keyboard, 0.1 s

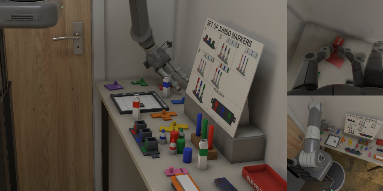R 133 657 1986, 47 85 24, 52 -4 -86, 9, tips 0 -17 176, 30 120 161, 0 16 178, -30 125 157. Base. Camera 691, 1 35 94, 100 -3 0

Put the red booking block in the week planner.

> x9 thumb 0 3 -2 index 0 -5 4 middle 0 -5 -3 ring 0 -2 1
